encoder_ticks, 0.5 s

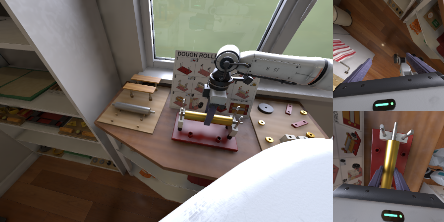R joints 83 80 -83 118 -91 90 -10, 370 -375 950, 0 0 -100, -74 67 0, 39. L joints 139 72 -124 119 108 -95 51, 360 340 1063, 0 0 -100, 13 -99 0, 128. Torso joints 390. Head -30 45. Camera 141 -41 1361, 61 -35 -71, -50 -87 0
2994,2963,1098,3395,1012,3077,1932,39,3625,2872,642,3406,3278,966,2629,128,390,1708,2560

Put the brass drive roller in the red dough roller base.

2975,2962,1089,3392,996,3053,1931,54,3625,2872,641,3406,3278,966,2628,128,390,1709,2560
